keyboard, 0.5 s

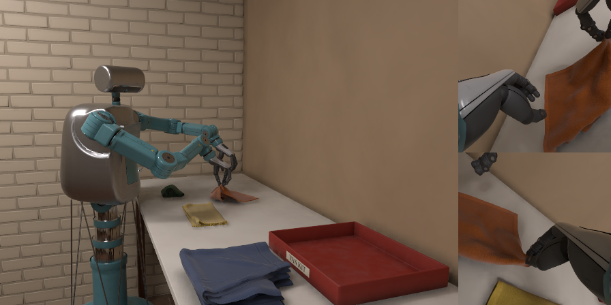R -32 407 1815, -1 100 0, 100 1 9, 1, tips 14 36 125, 21 51 126, 5 53 125. L -10 378 2036, 0 100 0, -95 0 32, 30, tips 15 -24 124, 21 -69 126, 4 -70 126. Base. Camera 520, 0 14 99, 100 -1 0

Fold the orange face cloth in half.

R> a1 w9 x1 B 0 -2 -0.8
